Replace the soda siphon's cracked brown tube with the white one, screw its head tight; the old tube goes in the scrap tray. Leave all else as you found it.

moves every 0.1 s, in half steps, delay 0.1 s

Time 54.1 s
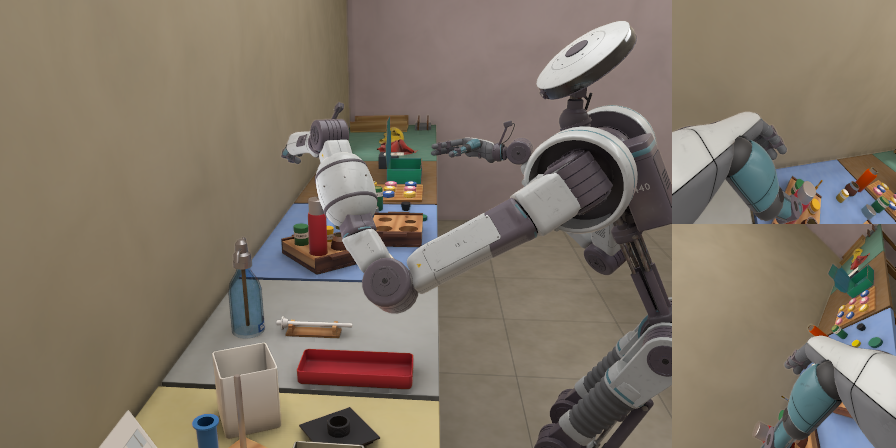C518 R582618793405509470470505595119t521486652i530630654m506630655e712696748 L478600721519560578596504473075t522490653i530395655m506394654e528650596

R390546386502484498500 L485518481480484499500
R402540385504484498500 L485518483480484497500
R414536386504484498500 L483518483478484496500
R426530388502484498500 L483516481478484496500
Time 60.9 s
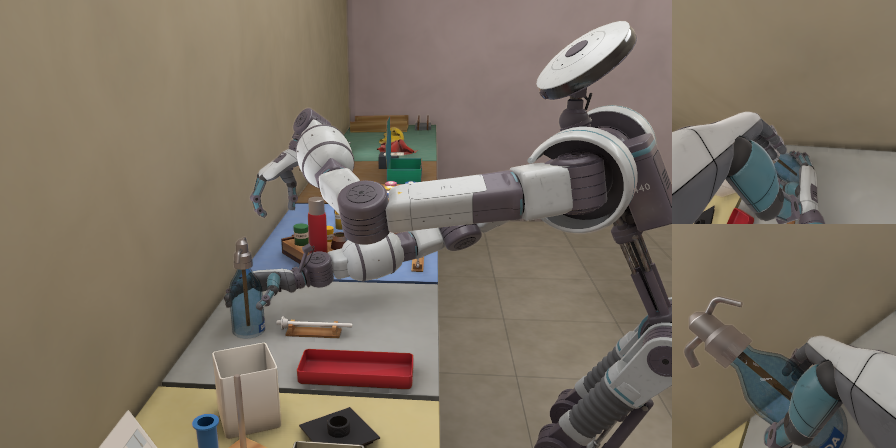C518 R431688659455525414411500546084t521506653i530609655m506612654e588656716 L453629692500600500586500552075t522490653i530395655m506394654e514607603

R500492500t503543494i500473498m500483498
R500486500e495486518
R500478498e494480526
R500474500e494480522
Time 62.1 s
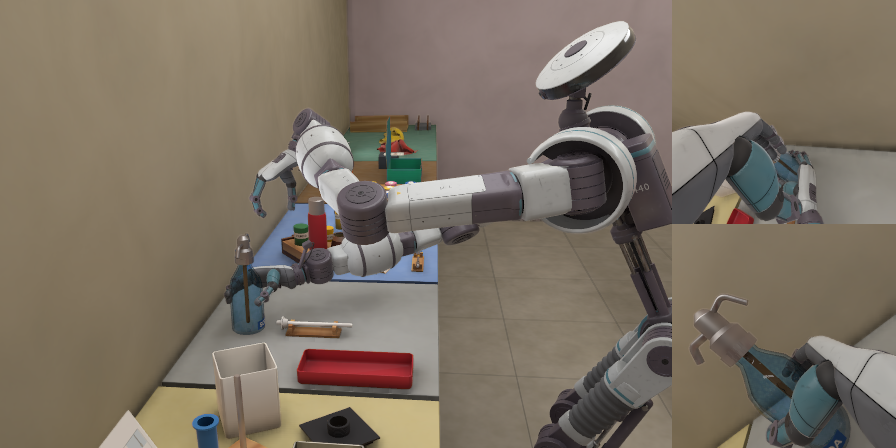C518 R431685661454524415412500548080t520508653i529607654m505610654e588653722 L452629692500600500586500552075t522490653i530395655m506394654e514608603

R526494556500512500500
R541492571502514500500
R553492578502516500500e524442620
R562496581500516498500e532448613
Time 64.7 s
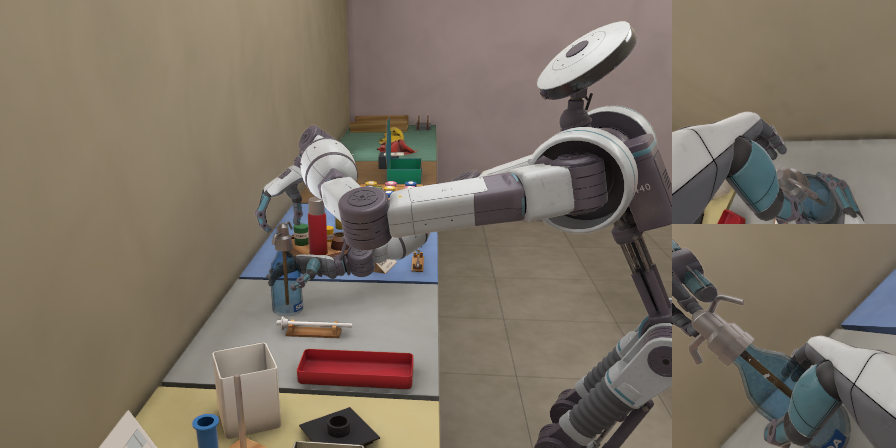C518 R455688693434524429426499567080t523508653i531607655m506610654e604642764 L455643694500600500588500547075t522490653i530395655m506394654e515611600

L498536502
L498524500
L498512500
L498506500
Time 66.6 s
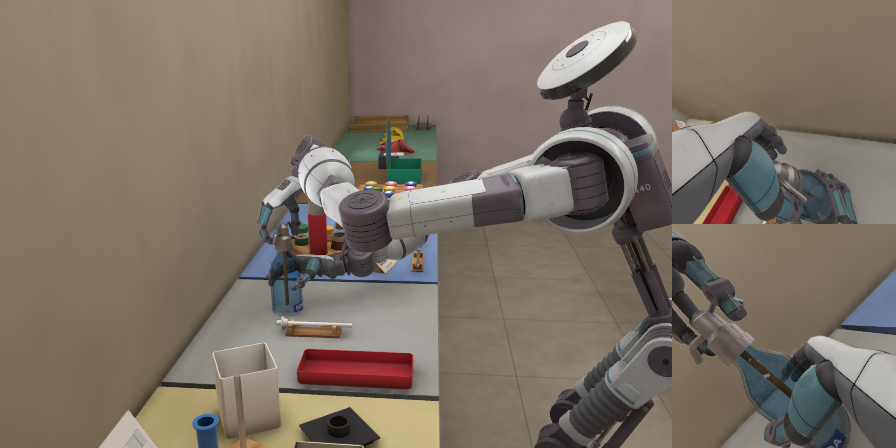C518 R455688693434524429426499567080t523508653i531607655m506610654e604642764 L454649694501600501570499571075t521490653i530395655m506394654e514606608

L494498494498428500500e501382566
L494498494498426500500e509400575
L494498496498426500500t502499500e515420577
L494500496500428500500e517440575
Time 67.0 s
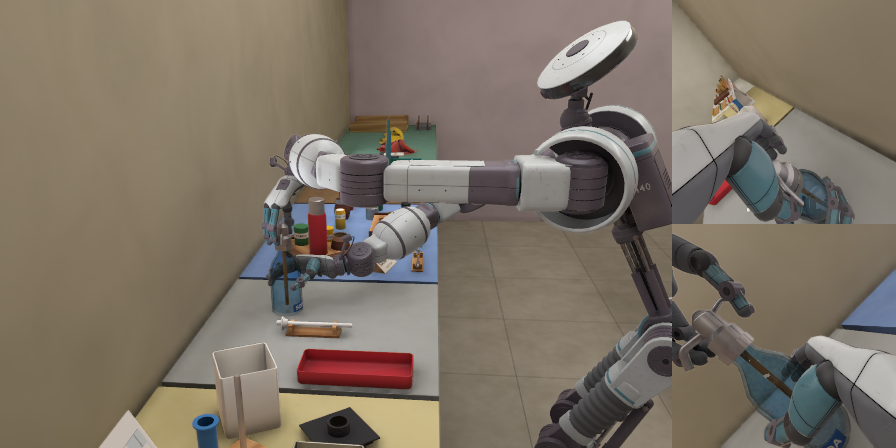C518 R455688693435524428426499567080t523508653i531607655m506610654e604642763 L454649693500600500528500596075t520490653i530395655m506394655e515586622

L494498496500436500500e517456565
L494498496500448500500t503499500e516468553
L496500496498468498500
hold
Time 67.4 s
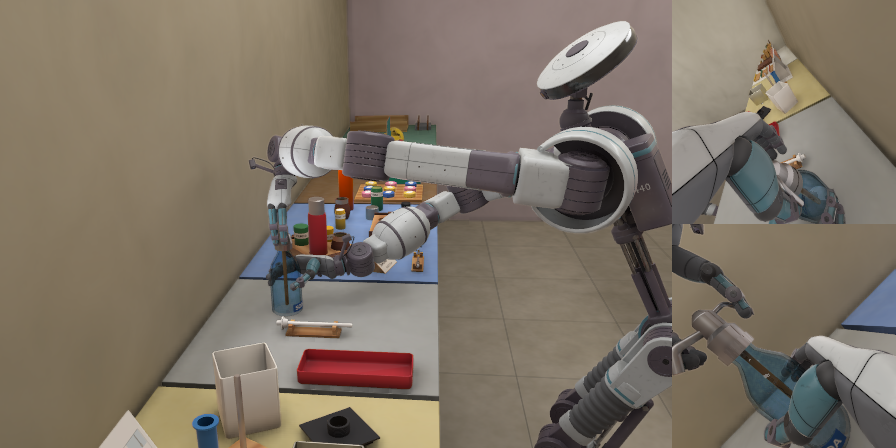C518 R455688692435524428426499567080t523508653i531607655m506610654e604642763 L454649692499600500488500599075t520490653i530395655m506394655e518579632

Rt501541494
Lt503499500
hold
L492498495500502500500t503503501i500497500m500497500e502488496
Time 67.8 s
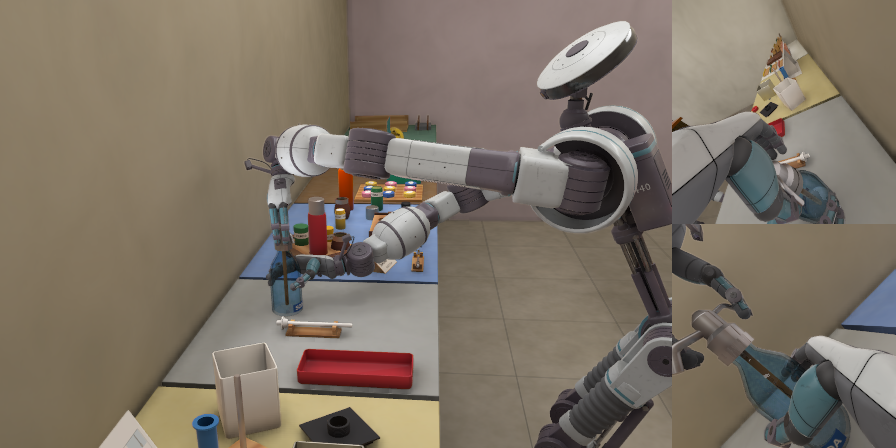C518 R455688692435524428426499567080t523508653i531607655m506610654e604642763 L454648692500600500485500599074t521489653i530395655m506394655e519580633

L481490485500506500500t503507501i500493500m500493500e502474494
L464486463500512500500t503512500i500490500m500490500e500468476
L451490434502518500500t503515499i500489499m500489500e492470449
L452498410502524500500t503516499i500489500m500489500
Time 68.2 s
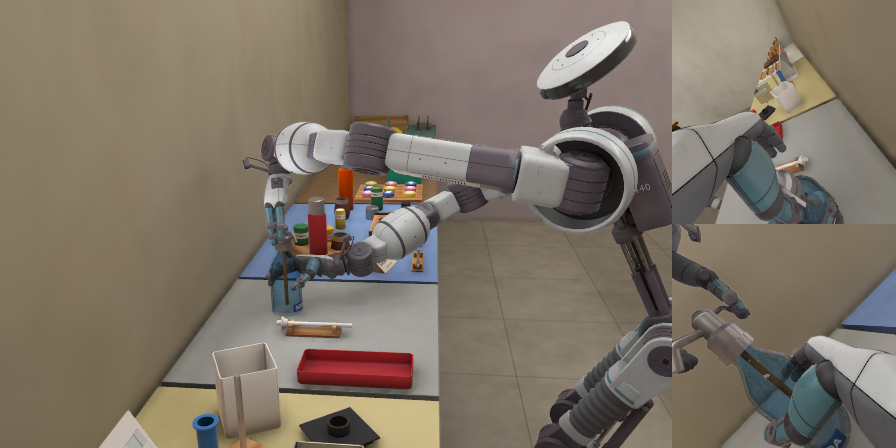C518 R455688692435524428426499567080t523508653i531607655m506610654e604642764 L449647687500600499492501600093t521500653i530387655m506386655e518575628

L471496398502524500500t503512499i500492500
L503504404500524500500t503505499
L533502424500524500500t501498501
L557502458500524500500t500494502e503470404
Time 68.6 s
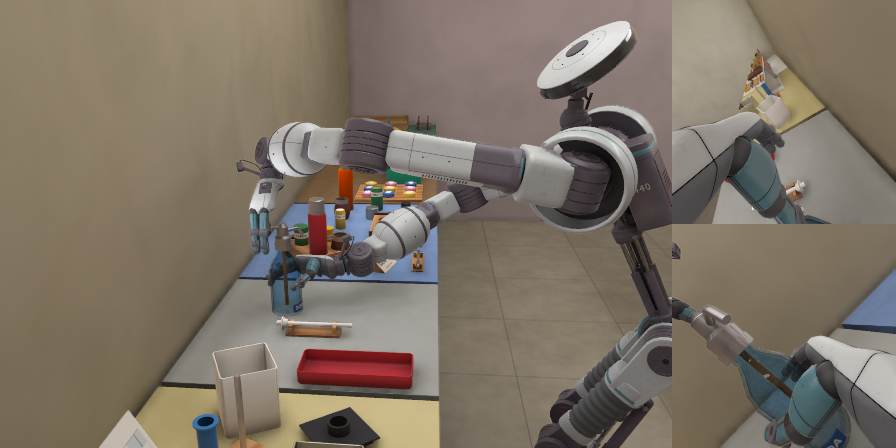C518 R455688692435524428426499567080t522508653i531607655m506610654e604642763 L446646669500600500509500600119t525518651i530377655m506377655e516570605

L569500493500524498500t498491503e507470436
L566502527498526498500t495491502
L550502560498526498500t494493501
L524502580500526498500t493496500
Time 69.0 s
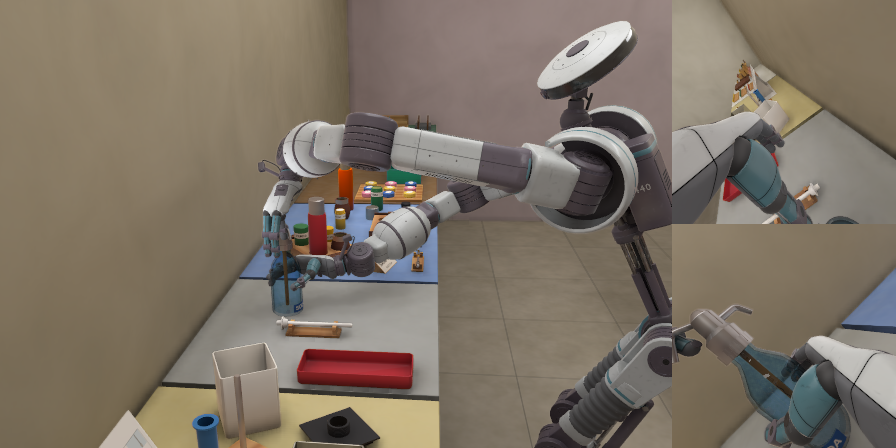C518 R456688692435524428426499567080t522508653i531607655m506610654e604642764 L459646668499600500525500597110t526507654i530377655m506377655e517565599

L494502592500526498500t494500499e501500568
R498516500 L460502587500526500500t495503499e502504578
L431502575500526500500t498505499e505508577
L410502548500526500500t501506499
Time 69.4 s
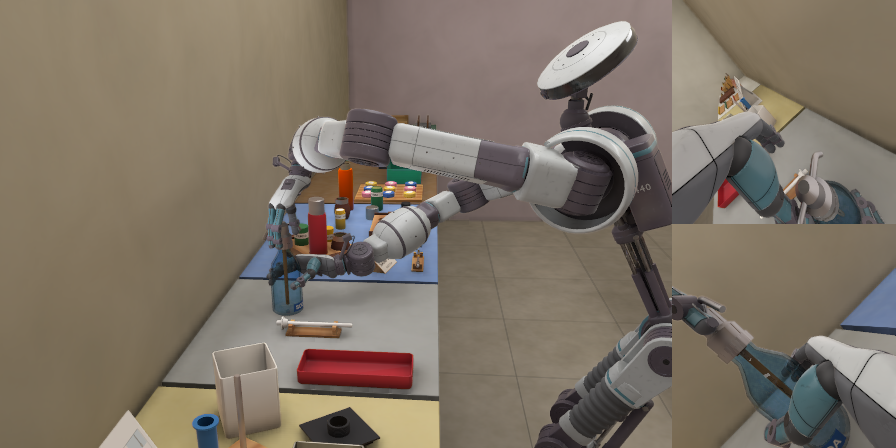C518 R455688693435524428426499567080t524509653i530608655m506610654e604642764 L456646684500600500542500591104t517502654i530377655m506377655e517566612

L401502515500526502500t504506499
Rt497539494i499473498m501485499 L405504479500524502500t507505499
Rt494539494 L421504448502522502500t510502500
L449502430502522502500t511499501
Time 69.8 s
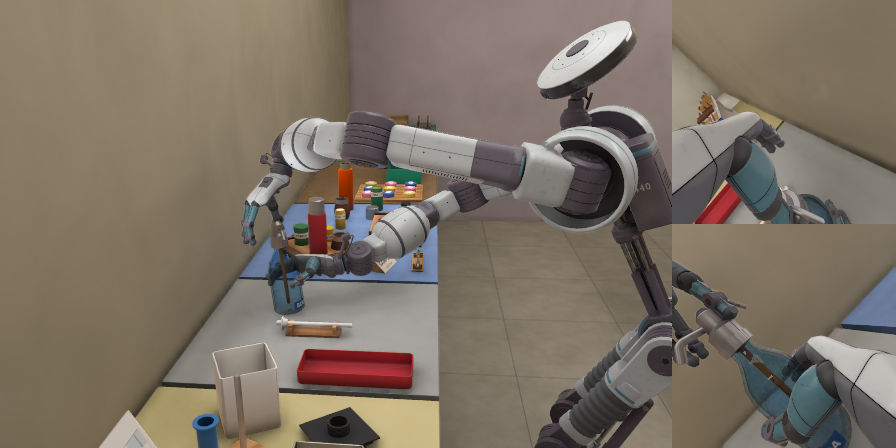C518 R455688693435524428426501567079t528509653i530609654m506609654e604641763 L439645686501600499558500582115t515512651i530377655m506377655e517569613

L481502422500522502500t510495502
Rt493540494 L515502431500522502500t506492503
L544504449500524500500t501490503
Rt503540494i498474498 L564504478500526500500t496490503
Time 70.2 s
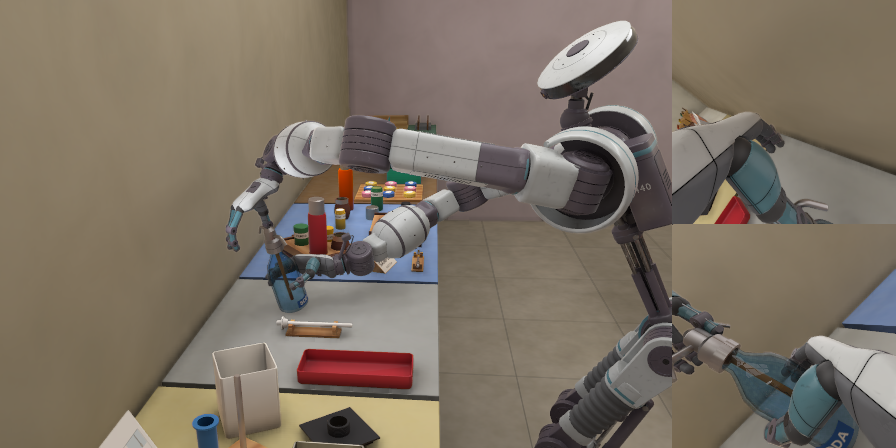C518 R455687692435525428426499567079t519509653i532607655m507608654e604640763 L437645672500600500570500571115t531512652i530377655m506377655e517567594

L573506511498526500500t491493502e510482451
L565508545498526500500t489498500e505484492
Rt505540494m498486498 L545506575498526498500t492500499e500488530
Rt499540494m499487498 L517504593498526498500t497503499e496498556
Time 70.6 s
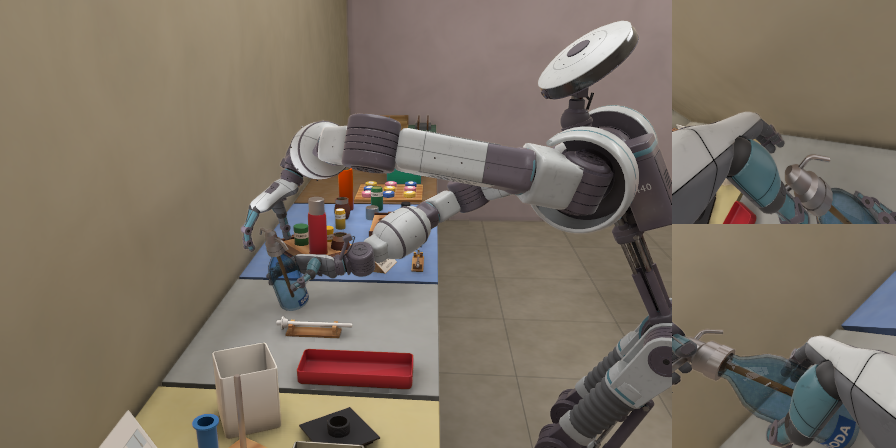C518 R455688693434525429426499567078t522509653i531607655m507608654e604641764 L451645676499600500581501558106t523503655i530377655m506377655e517564591

L485498597500524500500t499504499e495504570
Rt497540494 L454504583500524500500e495510568
L427502565502524498500
L411500538502526500500
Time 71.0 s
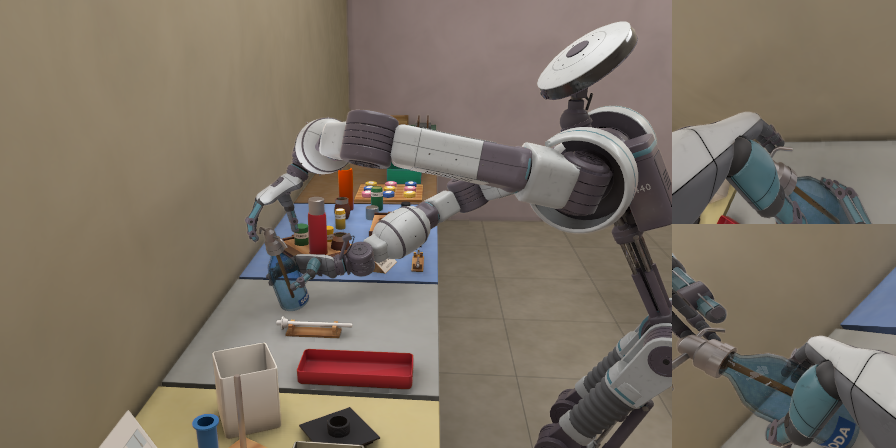C518 R455688693434524429426500568078t521509653i531607655m507608654e604641764 L447645694500600499590500543109t521507653i530377655m506377655e517566604

Rt496540494i499474498 L408502503502524500500
R500516500500500500500 L420504470502524502500e495514480
Rt495540494 L442502444502524502500e498504446
L471500432502526502500e502498414
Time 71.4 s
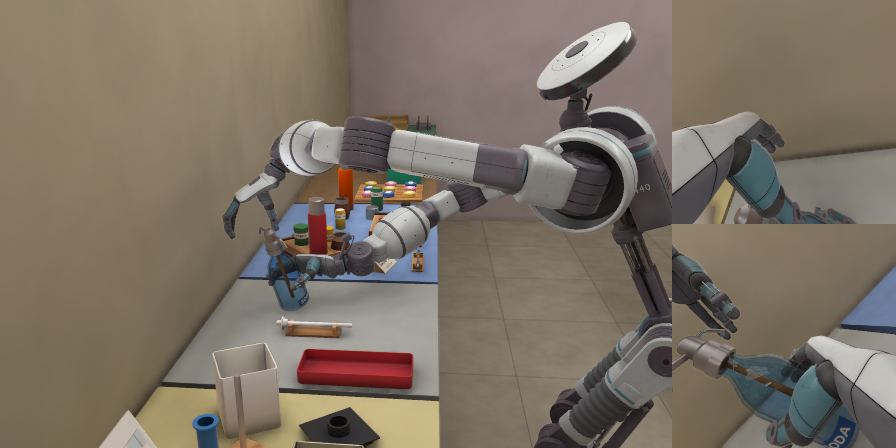C518 R455688693434524429426500568078t520509653i531607655m507608654e604641763 L431645694501600499596500527110t521507653i530377655m506377655e516569602

Rt495540494m501487499 L505502428502524500500e505496398
R502518500 L536504440502524500500e509492398
Rt506540494i497475497m499487498 L563500464500524500500
L576502497500526500500
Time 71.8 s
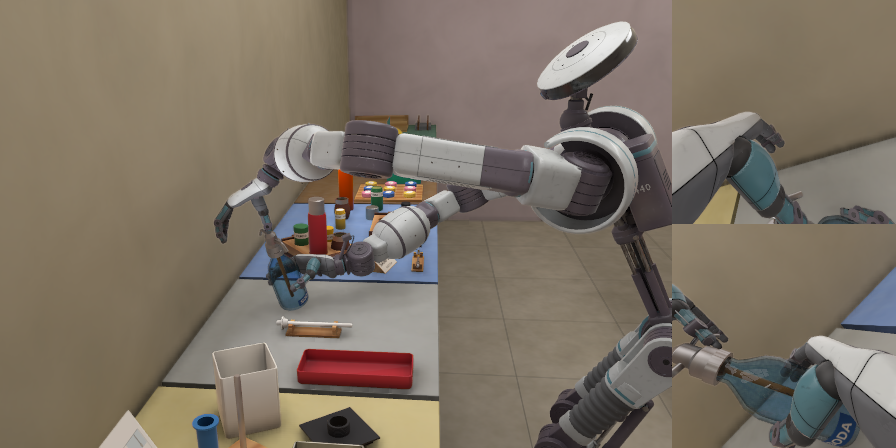C518 R455688692434524429426499568078t514509653i533607655m508609654e604641764 L434645681500600500600500510109t522506653i530377655m506377655e518568583

L578504532500526498500
L566502561500524498500e499494510
Rt501539494m500487499 L544502585500524498500e495490544
L517502593500522498500
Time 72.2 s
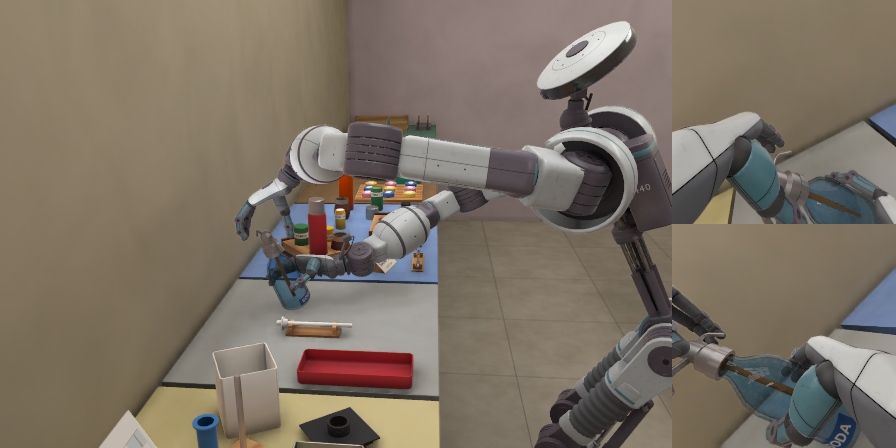C518 R455688693434525429426499568078t521510653i531608654m506608654e604641764 L449645688499600500600501492109t522507653i530377655m506377655e518566583

Rt500539494i499474498 L494504584500520498500
L480504563500516498500
Rt498539494 L475502540502512500500
L482502521502506500500
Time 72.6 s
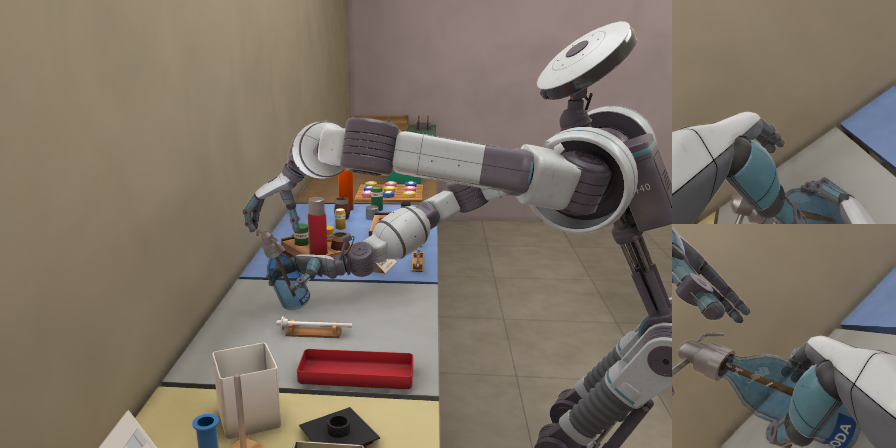C518 R455688693434524429426500568078t521510653i532608655m507608654e604641764 L448645704500600499598499479109t522507653i530377655m506377655e516568593

L494502504
L511500489
Rt497539494 L528500470e505488460
L537500453e508486442
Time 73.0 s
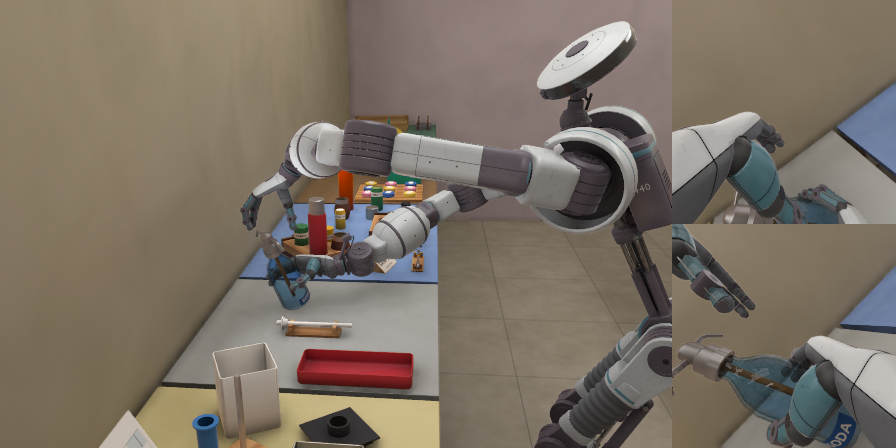C518 R455688693434525429426500568078t520510653i532608655m507608654e604641764 L448645704500600500597500478109t522507653i530377655m506377655e517568591

L539502437500502500500e511492429
L528504440e511498435
Rt497539494m501487499 L515504465
hold
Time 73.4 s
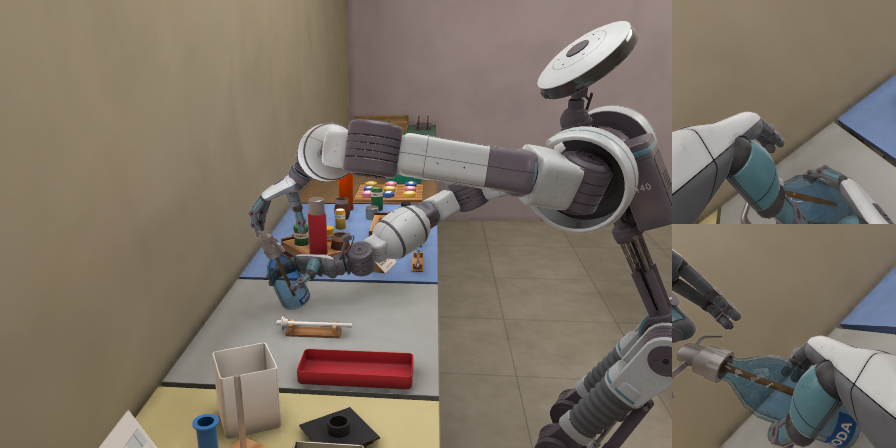C518 R455688692434525429426500568078t518510653i532608655m507609654e604641764 L455645692499600500597501477109t522507653i530377655m506377655e519567578

L498502504
hold
hold
hold
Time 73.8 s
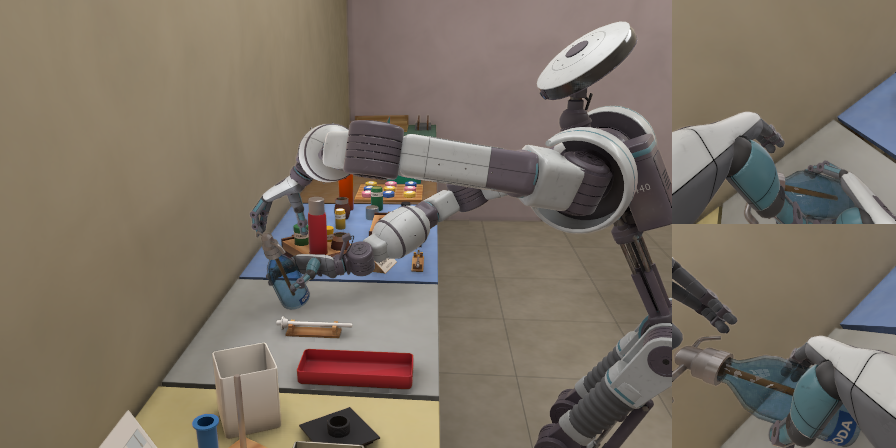C518 R455688693434525429426500568078t517510653i532608655m508609654e604641764 L456645693500600500597500477109t522507653i530377655m506377655e519567579

hold
hold
Rt498538494i498474498m500486499
L496504502
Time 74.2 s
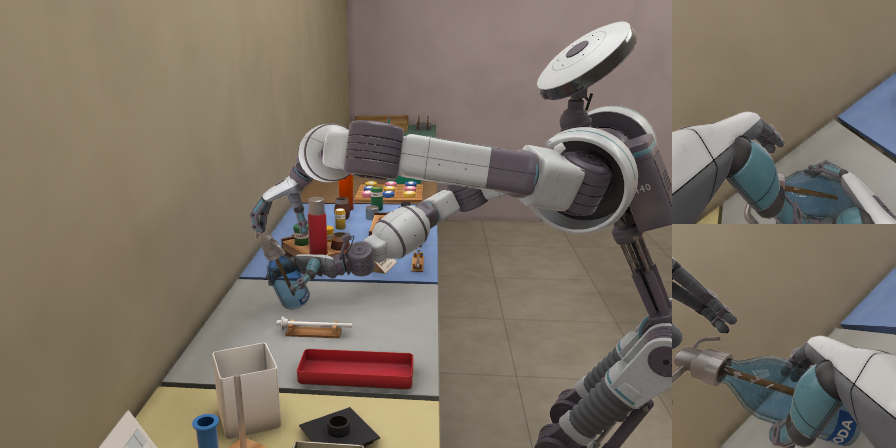C518 R455688693434525429426500568078t516510653i532608655m508609654e604641764 L456645692500600500597500477109t522507653i530377655m506377655e519567579

hold
hold
hold
L498494500
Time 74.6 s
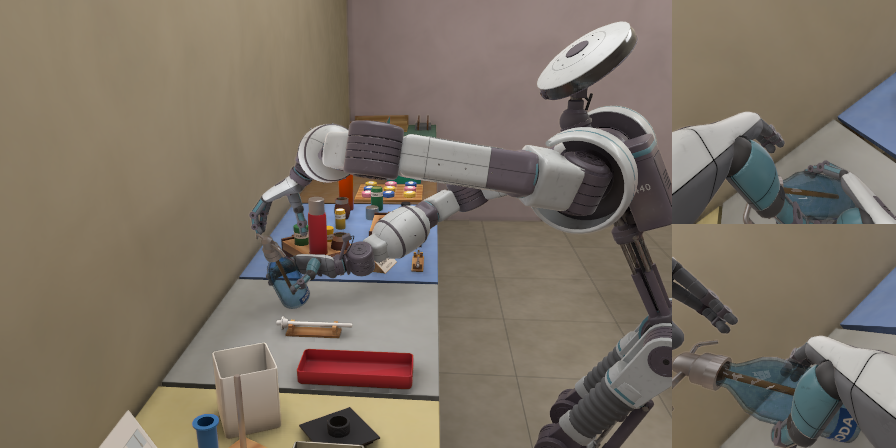C518 R455688693434525429426500568077t511511652i533607655m508609654e604641764 L455645692500600500597500477109t522507653i530377655m506377655e519567579

Rt508536496 L500484500
Rt515535497 L500466500
L502452502
R504498502t516536496m499488498 L504442506e506476500
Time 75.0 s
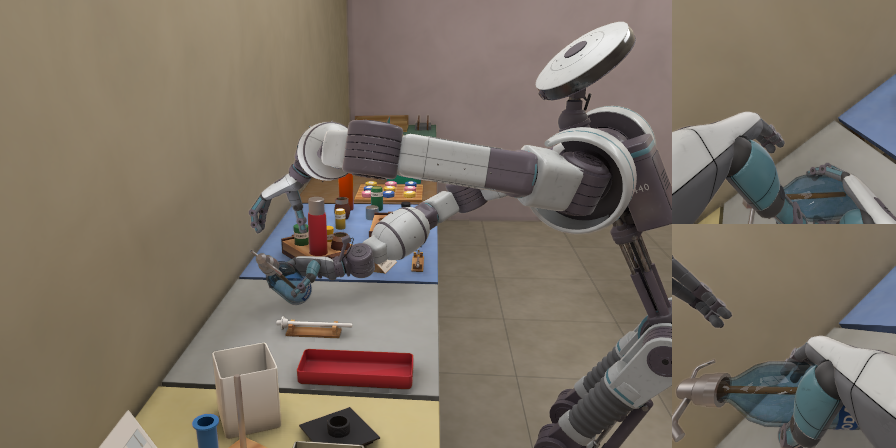C518 R455690693435526429426499568074t505513651i533607655m508607654e604642764 L455641692500600500597500477109t522507653i530377655m506377655e519565578

R506498506 L507444511e505472508
R507496513t516536496 L513462521e503478516
R511496517 L516482527e500484522
R513496521 L520496531e498490528
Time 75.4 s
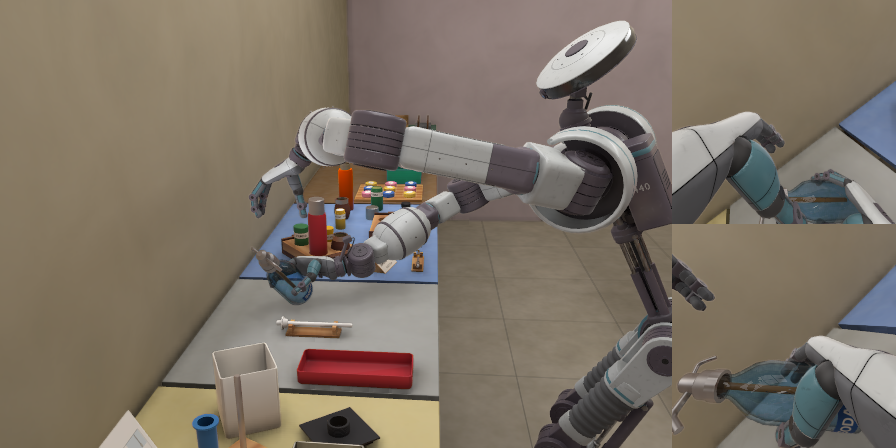C518 R456690694434525429426500568074t509512652i532608655m507606654e606642765 L457631695500600500597500477109t522507653i530377655m506377655e520561580

R514494523t514537496i497473498 L518494533e498492526
R517498521 L518500529
R514496523 L516496525
R513498519t514538495m500490498 L513500519
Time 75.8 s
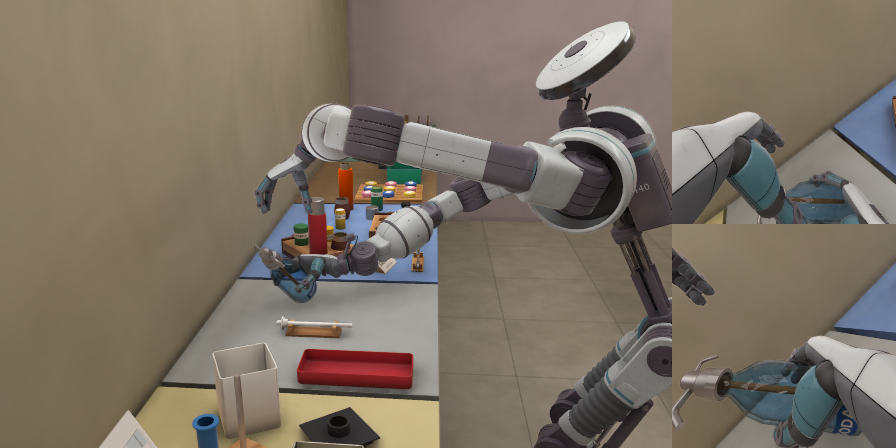C518 R459690699434525429426500568075t511512652i531608655m506606654e609642769 L460630701500600500597500477109t522507653i530377655m506377655e519559585

R511500517 L509500513
R509502513
R505504510
R506506506
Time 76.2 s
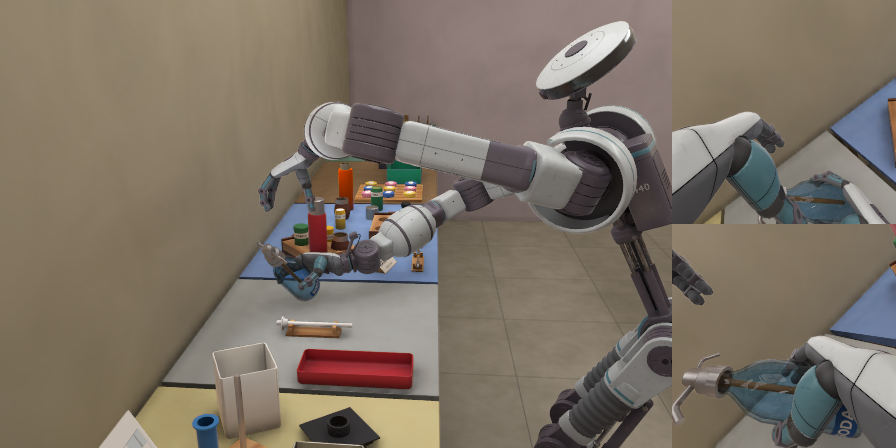C518 R461690702434525429426500568075t513511652i531608655m506605654e611643770 L461630704500600500597500477109t522507653i530377655m506377655e519559587

R504506504
R504502502
hold
hold
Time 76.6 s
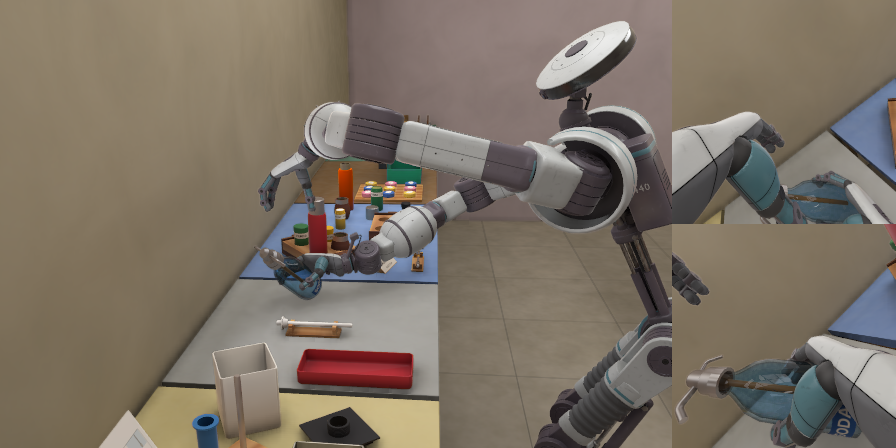C518 R461691703435525429426500568075t515511652i531608655m506605654e612643771 L462630704500600500597500477109t522507653i530377655m506377655e519559587

hold
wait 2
Rt508538495i499472497
L504498500
hold
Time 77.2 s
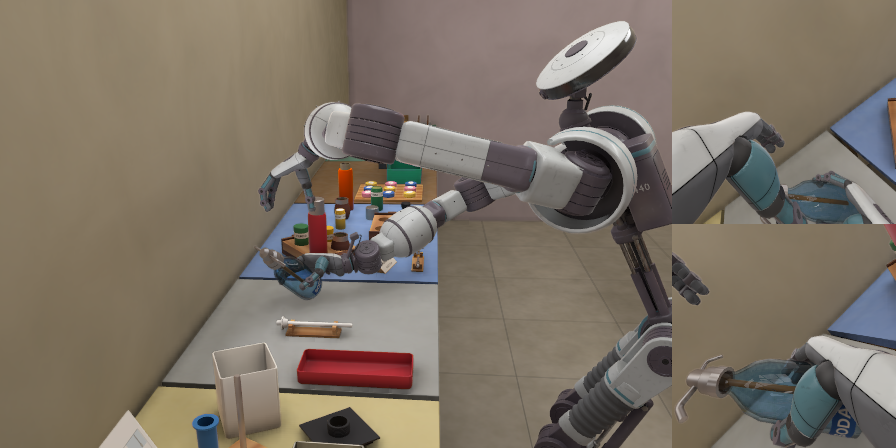C518 R461691703435525429426500568075t515511652i531608654m506605654e612643771 L462630704500600500597500477109t522507653i530377655m506377655e519559587

hold
L500498498
hold
hold
L494504494500490496500
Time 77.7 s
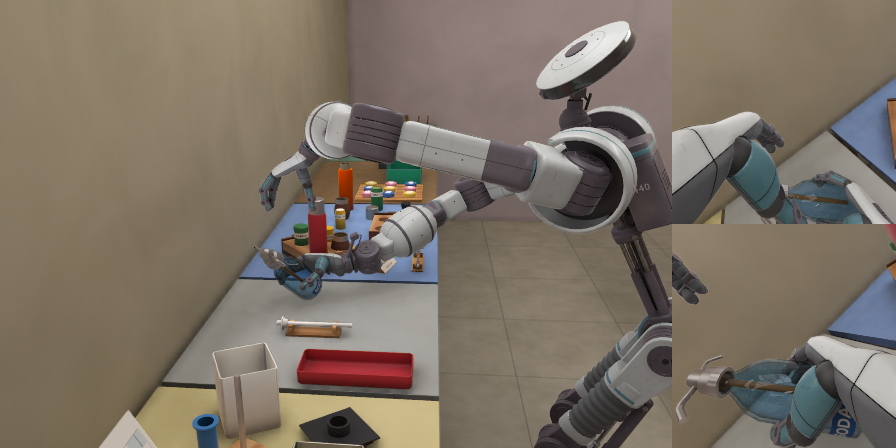C518 R461691703435526429426500568075t515511652i531608654m506605654e611643771 L462630703500600500597500477109t522507653i530377655m506377655e519559586

L487506485503480492500
Rt507538495m501491499 L478510472505466486500
L471514462507456482500e498504506
L465516455507448480500
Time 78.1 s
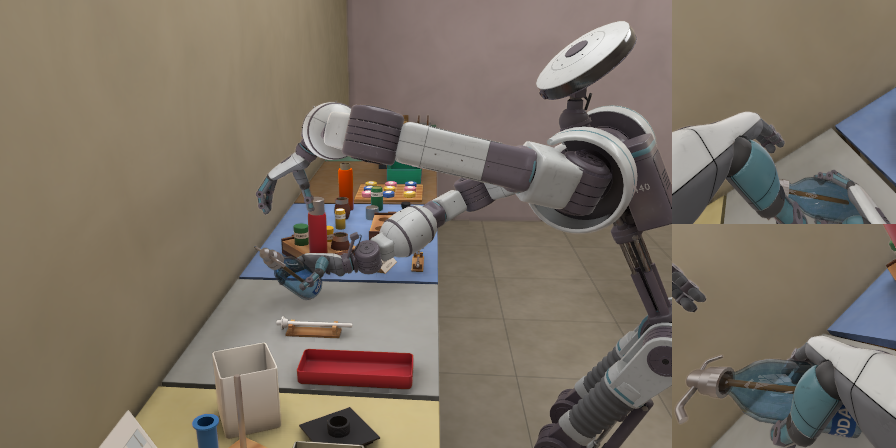C518 R461691703435525429426500568075t515511652i531608654m506605654e611642771 L459631700507600503600494493109t522507653i530377655m506377655e519561587

L463516453508446478500
L465518453508446478500
L465522453508446478500e496514506
L465526453507446480500
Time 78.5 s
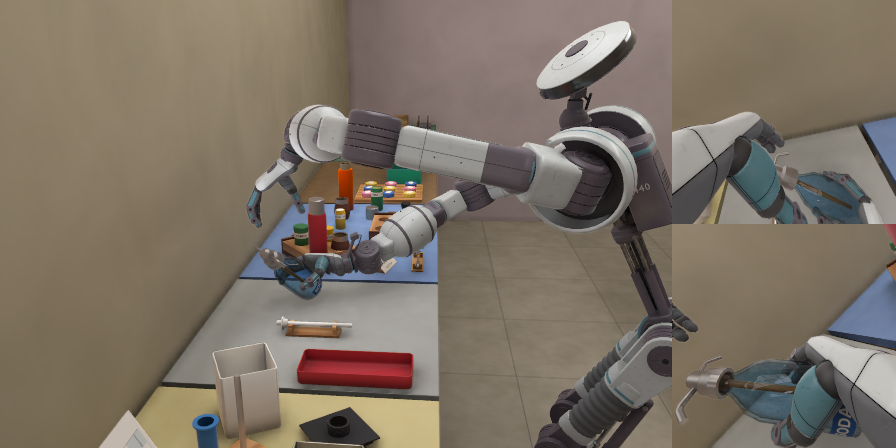C518 R461691703435526429426500568075t514511652i531608654m506605654e611642771 L453635691519597514593478529109t522507653i530377655m506377655e518564587

L465530453505446480500
L467536454506446478500
L467542456508448478500
L474546464507452480500e494530506
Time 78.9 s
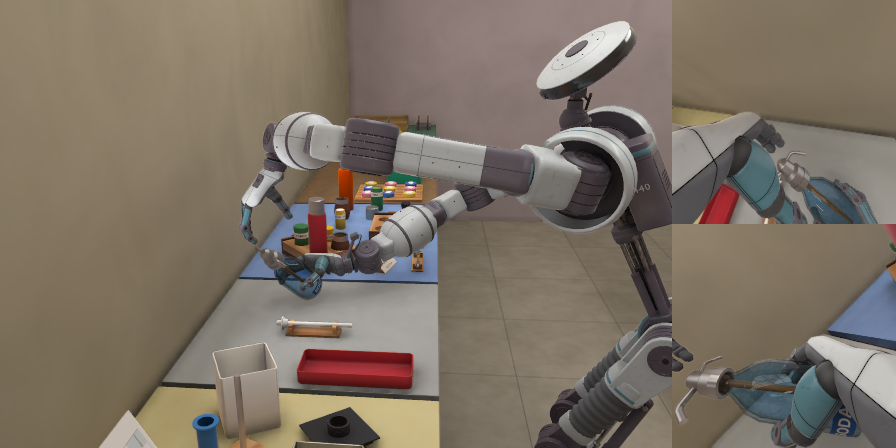C518 R461691703435526429426500568075t514511652i531608654m506605654e611642771 L446641682525593528571463560109t522507653i530377655m506377655e517569588

L486552477505460484500e495526508
L502548500503476490500e495524512
L515544521500490496500e497516516
L522538532e497512520
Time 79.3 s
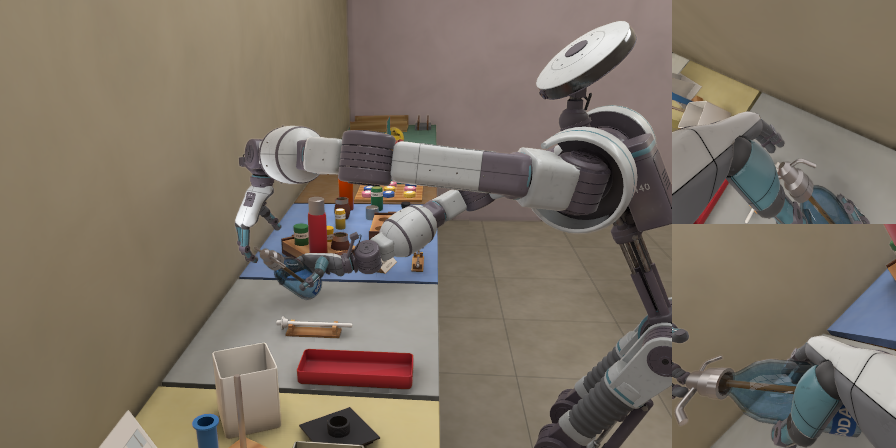C518 R461691703435526429426500568075t514511652i531608654m506605654e611642771 L444651679527589537551454573109t522507653i530377655m506377655e515574590

L520534529
L515524519
L509518511
L506508506
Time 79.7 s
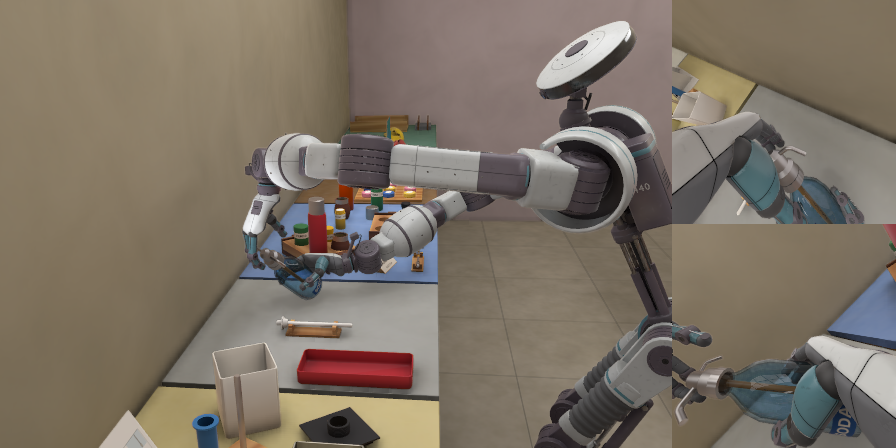C518 R461691703435526429426500568075t514511652i531608654m506605654e611642771 L447657684526589537551455573109t522507653i530377655m506377655e515576593

hold
hold
hold
hold
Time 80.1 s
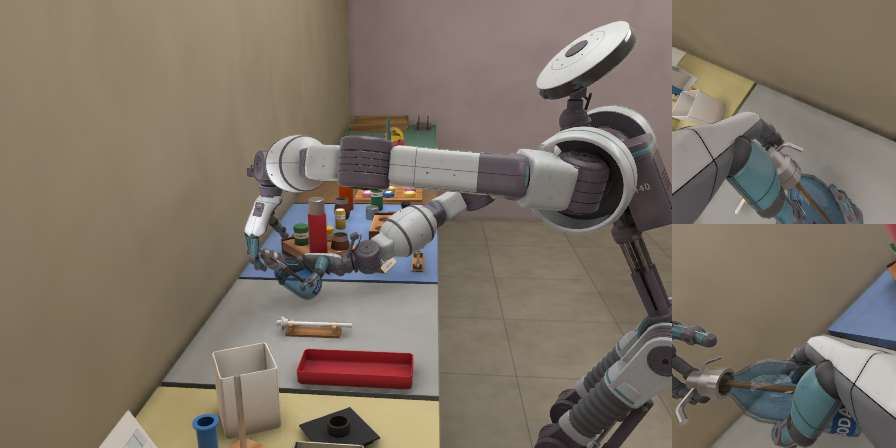C518 R461691703435526429426500568075t514511652i531608654m506605654e611642771 L448658685526589537551455573109t522507653i530377655m506377655e515576593

L504496504
L507492509
R500496498 L509488513
R500492498 L509484513498500502500
R498490496 L509480511496500504500
